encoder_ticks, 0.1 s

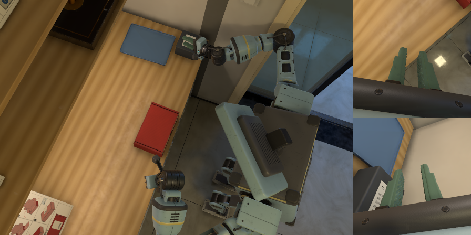R joints 104 79 -100 114 5 -50 11, 587 -478 171, 90 -27 -34, 28 -21 93, 28. L joints 106 56 -61 127 81 -103 11, 451 250 258, 38 0 -93, -76 -57 -31, 18. Torso joints 446. Base. Camera 367 435 1591, 7 -34 -94, -92 -38 7
3236,2946,914,3343,2102,1476,2168,28,3251,2684,1356,3496,2964,874,2171,18,446,0,0,2048

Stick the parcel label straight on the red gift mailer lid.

3177,3079,910,3400,1909,1568,2266,28,3251,2684,1356,3495,2964,874,2171,18,446,0,0,2048
